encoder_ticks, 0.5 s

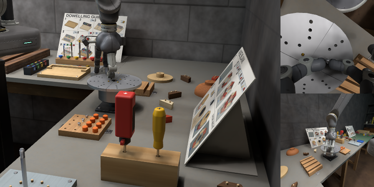R joints -21 29 21 122 -25 37 -102, 397 289 121, -3 2 -100, -82 58 3, 6, tips 0 -16 158, 30 95 176, 0 13 160, -30 96 176. Torso joints 785. Camera 1241 -630 478, -57 76 -33, 80 61 3
1807,2377,2284,3438,1767,2469,891,6,0,-16,158,30,95,176,0,13,160,-30,96,176,785

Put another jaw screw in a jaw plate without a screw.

1806,2378,2284,3438,1767,2468,891,16,0,-20,158,30,120,160,0,18,160,-30,122,160,785
